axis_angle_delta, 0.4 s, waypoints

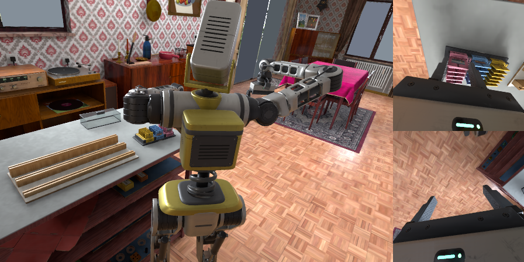R 350 -356 270, 0 0 -100, 0 100 0, 110. L 540 53 72, -7 11 -99, -51 85 13, 47. Base. Camera -728 207 684, 87 -21 -44, -19 -98 10

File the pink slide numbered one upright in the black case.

right position: 0.1 0.1 0.0
left position: -0.1 0.2 -1.0; rotation: -0.80 -0.60 0.02 2.8; gripper: 4.3
base: 0.0 0.0 0.0
